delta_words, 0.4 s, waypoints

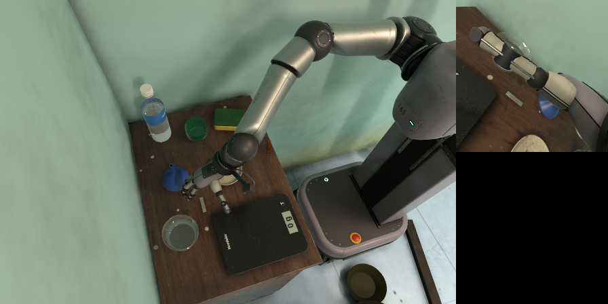R -59 805 326, 2 100 -8, -98 0 -19, 81, tips 102 1 34, 18 92 103, 3 99 103, -11 96 100. Camera 857, 0 87 49, 100 0 0

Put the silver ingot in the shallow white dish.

R right 0 close 19t413488569i496497501m501437463r503437457
